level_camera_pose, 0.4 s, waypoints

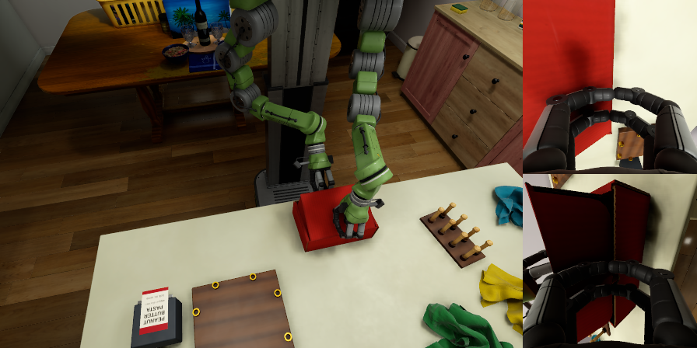R 202 835 551, 15 66 -73, -14 75 65, 0, tips 18 -8 130, 18 5 130, -18 7 131, -18 -5 129. L 244 829 405, -14 98 -17, 19 -14 -97, 0, tips 18 11 129, 18 -2 126, -18 -7 130, -18 6 130. Base. Camera 929, -2 79 61, 100 3 0
R550709388515566427486575565000t500500500i500500500m500500500r500500500 L561707351486598483519486403000t500500500i500500500m500500500r500500500 B500500500

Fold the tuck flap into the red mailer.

R550709388515566427487575565000t500509495i500486491m500484490r500513491 L561709352486597483519486403000t500499500i500496503m500502499r500497499
